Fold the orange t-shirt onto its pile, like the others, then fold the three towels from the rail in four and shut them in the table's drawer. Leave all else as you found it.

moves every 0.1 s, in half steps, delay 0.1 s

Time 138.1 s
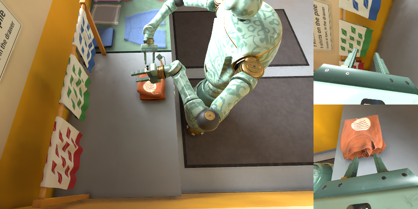C566 R484760446502557418400500498044e533704536 L468698379403526498526597500049e550679315

R501506494
R501510487
R502514481
R501518478
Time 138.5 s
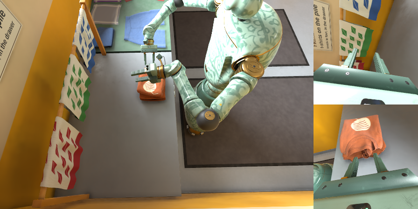C566 R484761444502557418400500497044e533705534 L468698379403526498526597500049e550679315

R501518478
R501518478500498500500
R502516481
R501512483
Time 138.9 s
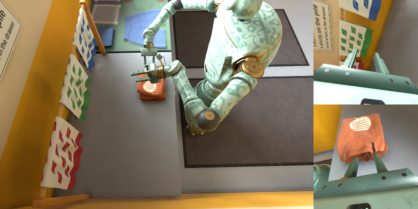C566 R484764439503557418400500496044e531708530 L468698379403526498526597500049e550679315

hold
R501504498
hold
hold
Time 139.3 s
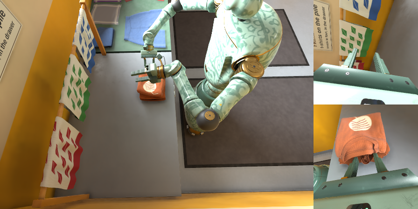C566 R484765438503557418400500497044e531708529 L468698379403526498526597500049e550679315

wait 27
R500502500500500500490
hold
hold
hold
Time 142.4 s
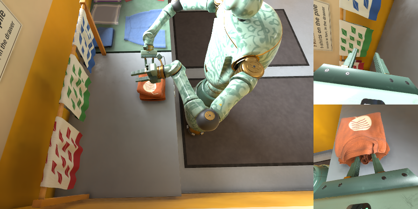C566 R484766438503557418400500497034e531708529 L468698379403526498526597500049e550679315

R502502501500500500490
hold
hold
R499502502500500500490
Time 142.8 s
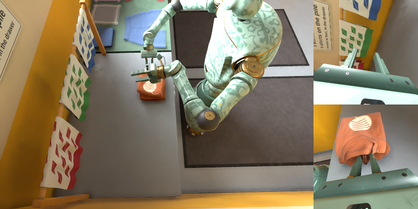C566 R484766438503557418400500497024e531708529 L468698379403526498526597500049e550679315

hold
hold
R502500501
hold
hold
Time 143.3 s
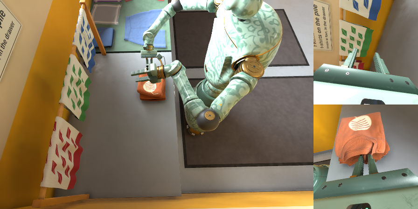C566 R484765438503557418400500497014e531708529 L468698379403526498526597500049e550679315

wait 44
R500502500500500500493
hold
hold
hold
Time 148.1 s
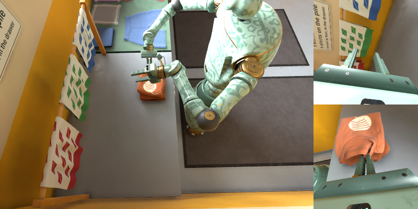C566 R484765438503557418400500497006e531708529 L468698379403526498526597500049e550679315

hold
R501502503
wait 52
R497502503
R491502505
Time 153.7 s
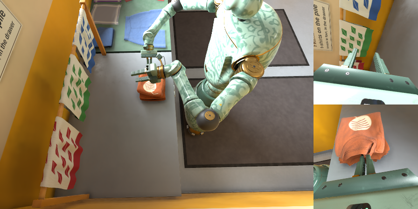C566 R484765439503557418400500497006e531708529 L468698379403526498526597500049e550679315

R489502506
R487502505500502500500
R487500505
R485500504
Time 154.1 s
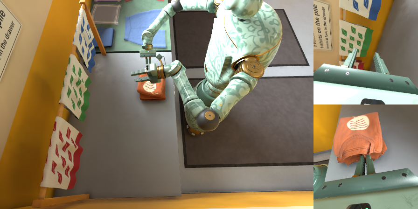C566 R481765439502557418400500497006e530708529 L468698379403526498526597500049e550679315

R481502503
R480502502
R480502500
R480502500
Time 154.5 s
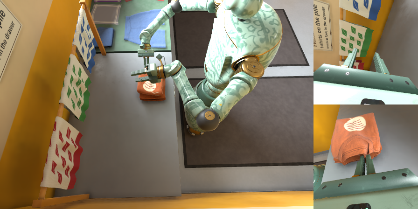C566 R477765440502557418400500497006e529709526 L468698379403526498526597500049e550679315

R481502498
R482500496
R484502497
R486502496
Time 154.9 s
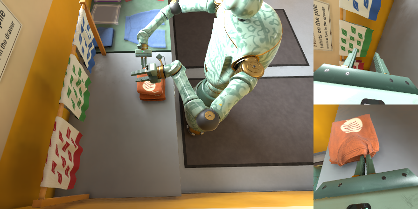C566 R473765440502557418400500497006e527709522 L468698379403526498526597500049e550679315

R489502495
R491502496
R495502498
R498502499
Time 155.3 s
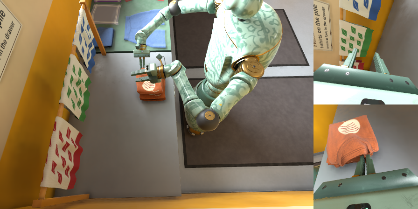C566 R471765439502557418400500497006e526709520 L468698379403526498526597500049e550679315

hold
hold
R504502500
R508502501
R511502500
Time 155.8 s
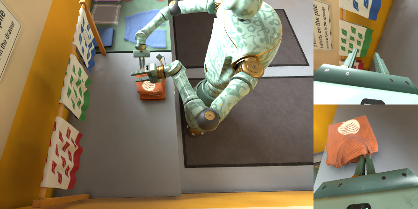C566 R471765439502557418400500497006e527709521 L468698379403526498526597500049e550679315

R513502499
R513502499
R513502501
R508502501
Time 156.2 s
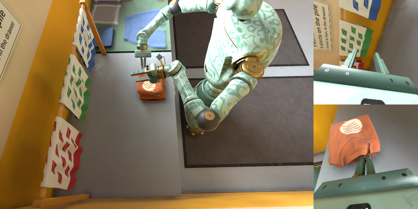C566 R474765439502557418400500498006e528709523 L468698379403526498526597500049e550679315

R506502501500500500508
R504502500
R504500500500500500509
hold
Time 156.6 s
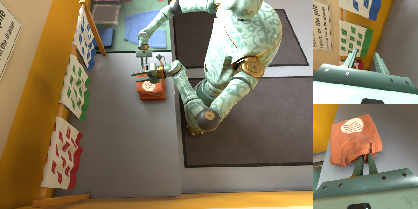C566 R475765439502557418400500498022e528709524 L468698379403526498526597500049e550679315

R504502502e497488503
Re498488504
hold
hold
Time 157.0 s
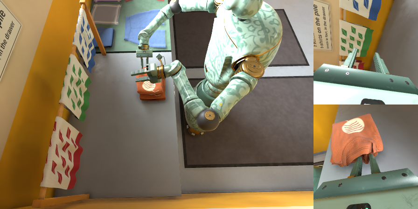C566 R476765439502557418400500498022e528708524 L468698379403526498526597500049e550679315

R500502500500500500503
hold
R502500501500500500497
hold
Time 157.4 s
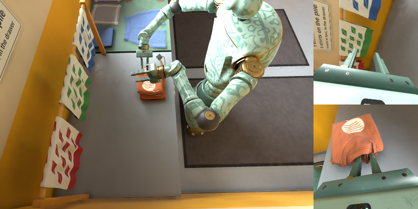C566 R476765439502557418400500498025e528708524 L468698379403526498526597500049e550679315

hold
R500502500
hold
R500502500
R499502502500500500503
R500498509
R500496515
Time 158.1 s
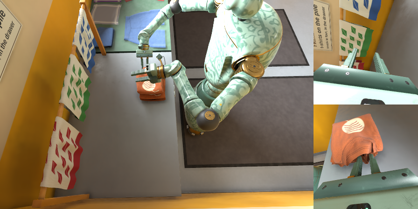C566 R476765439502557418400500498025e528708525 L468698379403526498526597500049e550679315

R499492522
R500488526500500500505
R501486529
R503482528500498500504
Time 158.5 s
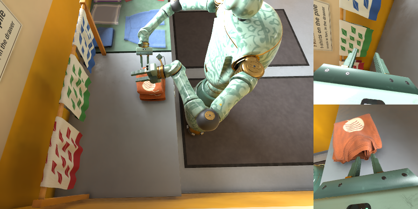C566 R475763444502558418400500498030e530706529 L468698379403526498526597500049e550679315

R505480528
R507478525500500500504
R509478524
R509478519
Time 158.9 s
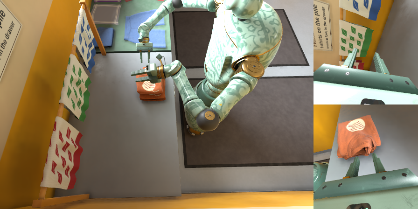C566 R477758450502558418400500498038e532703534 L468698379403526498526597500049e550679315

R509480515
R508484512
R506492507
R501500503500500500503
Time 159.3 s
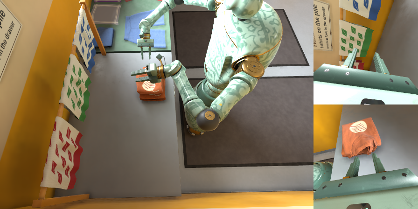C566 R478754453502558418400500498038e533700537 L468698379403526498526597500049e550679315

R500502500
hold
hold
hold
R498486504504500502500 L498496504501500498500
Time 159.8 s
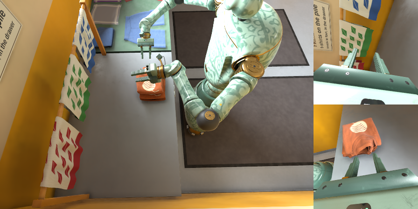C566 R478754453502558418400500498041e533700537 L468698379403526498526597500049e550679315

R496468509508500501503 L494490508502500496500
R495458515511500500500 L493486510502498495500
R495454517513500499500 L493484512501498494500
R493450516515498500500 L488482512501498494500
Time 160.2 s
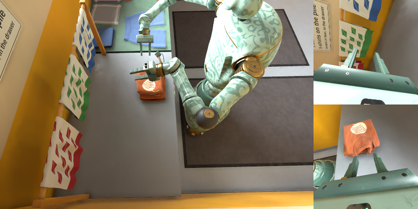C566 R477745456502564423400500498044e533693539 L466695381404529497529596502049e548677317

R490444513515498500505 L488482512501498494500
R490442513517500501500 L487480514501498494500
R488438512519500502500 L488478517501498492500
R485436509519500506500 L486478516500498491500
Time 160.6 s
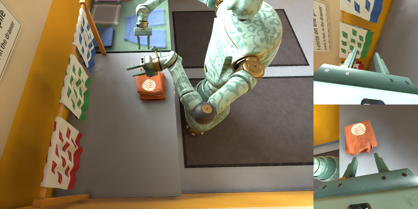C566 R474733459501573432400500497049e531683539 L463690384406535496534594503049e544673321

R484434502518502510500 L486476516500500491500
R483432499517504516500e502438496 L486474518501498492500
R481430498518506523500 L486472518501498492500
R478428499517508527500 L485474520501498492500
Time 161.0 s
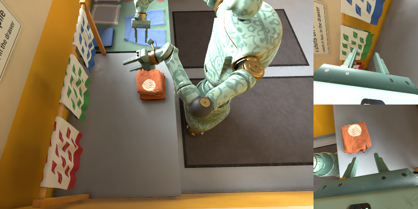C566 R470718460490581442401488500049e531670538 L459685388409541495541591503049e541668326

R477428499517506527500 L483472519502498490500
R472430499517506527500 L483472519500498489500
R470428498517506527500 L483472519500498491500
R470430498518508528500 L485472520501498492500
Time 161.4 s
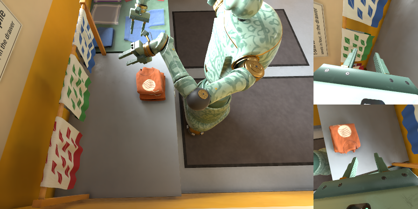C566 R463700459469584455406466502049e531660535 L455678393413548494548588504049e538663333

R469430497519508526500 L485470520501498492500
R466432498517506525500 L486472518500498491500
R464434497517506527500 L484474517500498491500
R464440497515506526500 L486476518502498490500
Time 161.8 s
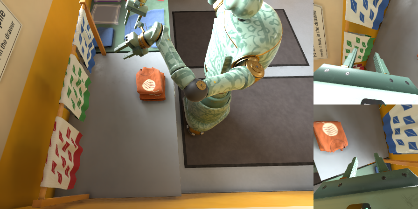C566 R456686459453582467413450501049e532650530 L452672396416554492553584505049e535658340

R465442496516506524500 L486476518501498492500
R465444496516506522500 L486476516501498494500
R467446496515506522500 L486478516501498492500
R469452497513506521500 L489478515501498492500
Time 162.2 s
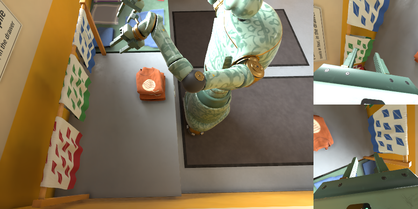C566 R448674458438576478423437497049e531643522 L448667400420559492559581507049e533655348

R469454497513506521500 L490480513501498494500
R469460497512504518500 L491482511500498496500
R471464496510504517500 L491484511500500496500
R475470498509504515500 L491486511500500496500
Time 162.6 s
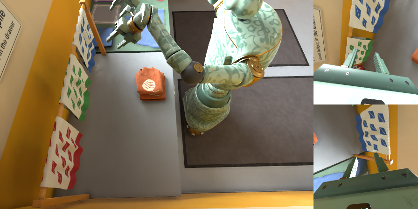C566 R441665458428568487432427494049e531639516 L446663403423563491563578507049e532652355

R479474497508504512500 L494488508502498496500
R490484498505502509500 L498494505
R498494499 L502500501500500500500
hold
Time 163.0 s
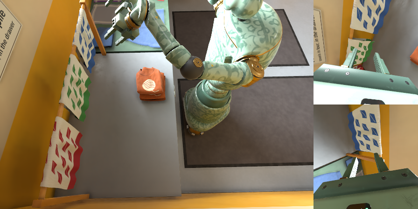C566 R438661457424564490436423492049e531638513 L444661404424564491564576508049e532651359

hold
hold
B502500499
B504501498
B507501497
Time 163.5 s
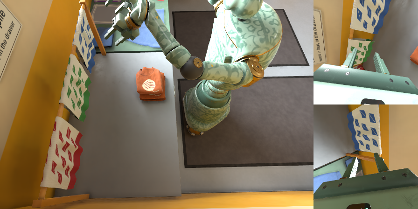C566 R438661458424564491436423492049e530638513 L444661404424564491564577508049e531651358

B510502496
L500502500 B513502495
B515502494
B517503493
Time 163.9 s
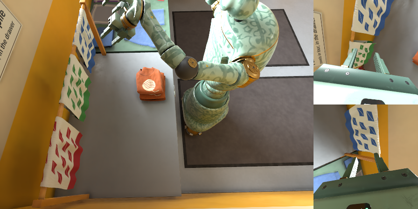C566 R432661459424564492436423493049e526638513 L437661406424564492564577507049e525651358

B519503493
B520503492
B521504491
B522504491
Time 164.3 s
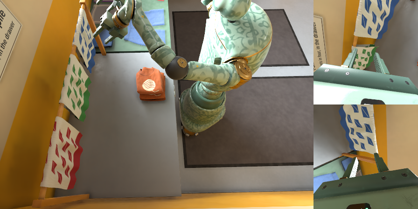C566 R425661461423564494436423495049e520638513 L429661408424564494564576505049e514651359

B522503491
B522503492
R502502501 B521504492
B520503492
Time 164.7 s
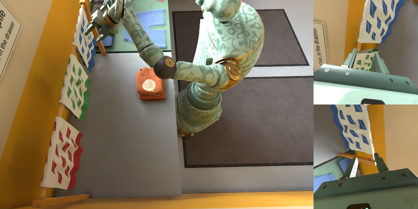C566 R416661464423564495436423497049e513638513 L419661410424564496564576504049e503651359

B518503492
B516503493
B514502494
B512502496
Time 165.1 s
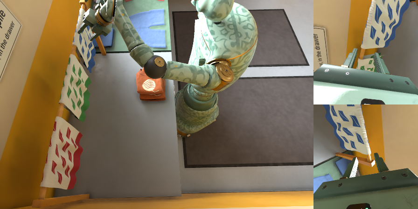C566 R410661466423564497436423498049e507638514 L411661413424564498564576502049e494651360

B509502497
B506501498
L508496508
hold
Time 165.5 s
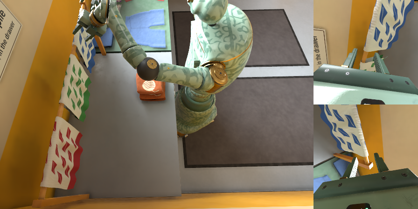C566 R405661466423564498436423498049e505638515 L406662412424565499565576502049e490650361

hold
hold
hold
hold
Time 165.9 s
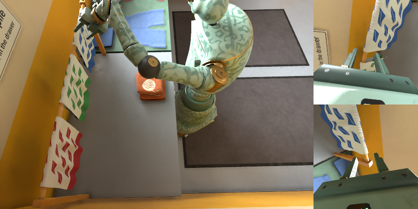C566 R408660467423564498436423498049e506637516 L409660414423564498564577502049e491650361

hold
hold
hold
hold
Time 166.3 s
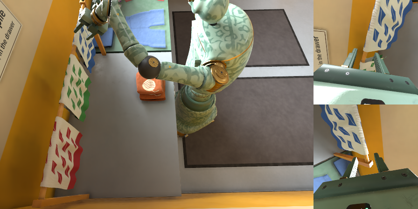C566 R407661467423564498436423498049e506638515 L409661413424564498564576502049e491650361

hold
R498508499 L498508504
R495514496 L493514506
R490518493 L488520508
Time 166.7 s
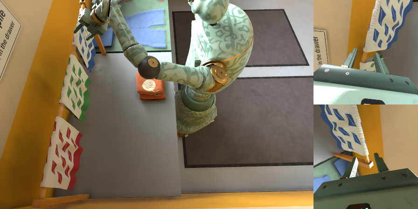C566 R406662466423564498436423498049e505638514 L407662414424565498564576502049e491651361

R485520494 L485522509499500502497
R483524495 L483524508499500502497
R483526495500500500497 L482526507
R481524498 L479526504
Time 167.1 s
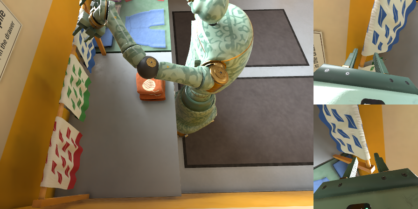C566 R402667464423564498436423498046e502641511 L403667415423564498564577502046e490654364

R480524500 L478524501500500500497
R480522502 L480522502
R481520503500500500496 L481518503
R486516503 L485514500
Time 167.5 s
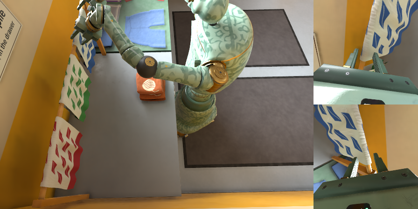C566 R397671464424565498435424498042e499645508 L398672415424564498564576502043e489657367

R488514501 L488514501
R495508502 L495508502
hold
hold
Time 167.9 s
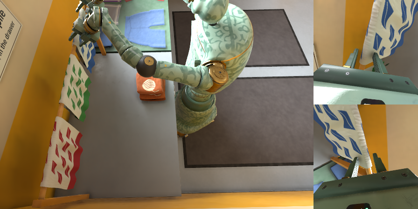C566 R395673464424565498435424498042e498646507 L396674415423564498564577502043e488658369

hold
hold
hold
R505502504
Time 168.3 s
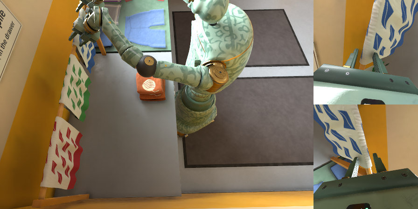C566 R395673464424565498435424498042e498646507 L396674415423564498564577502043e488658368

R508500506 L507500505
hold
R505502504
hold
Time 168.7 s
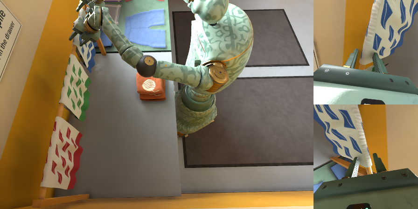C566 R395673464424564498436424498042e498646508 L396674415423564498564577502043e488658368

hold
R504502502499500502497 L504502502497500501497
hold
R505502504499500502497 L503500503500500500497
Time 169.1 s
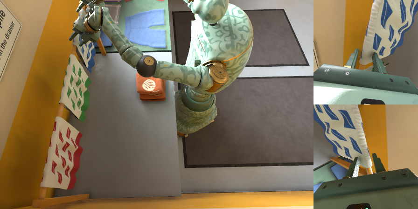C566 R395673464423564498436423498039e498646508 L396674415423564498564577501040e488658368

L503500503500500500500
R503500503500500500497 L503502503500500500497
R504500502
R505502502500500500497 L504500502500500500497
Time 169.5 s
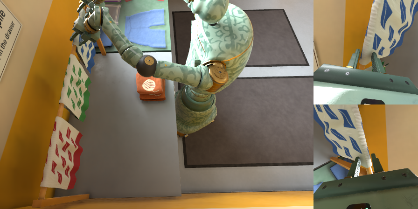C566 R395673464423564498436423498033e498646508 L396674415423564498564577502035e488658369

R505502502 L504500502
R503500503500500500497 L504500502500500500497
hold
hold
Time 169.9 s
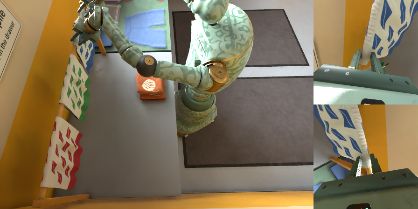C566 R395673464423564498436423498027e498646508 L396674415423564498564577502029e488658369

hold
R505502504500500500497 L503500503500500500497
hold
R504502502500500500497 L503502503499500502497
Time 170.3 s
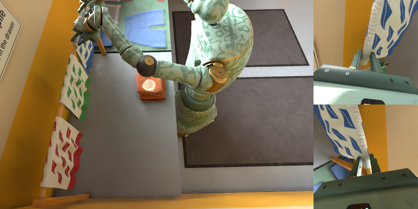C566 R395673464423564498436423498024e498646508 L396674415424564498564576502026e488658369

R504502502
R503502503500500500497 L504502502500500500497
R503502503
R503502503499500502490
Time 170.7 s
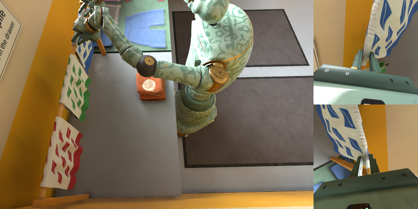C566 R395673464423564498436423498020e498646508 L396674415423564498564577502021e488658369

R503502503499500502490
R498506504500500500497 L501502503498500499497
R497508503500500500497
hold
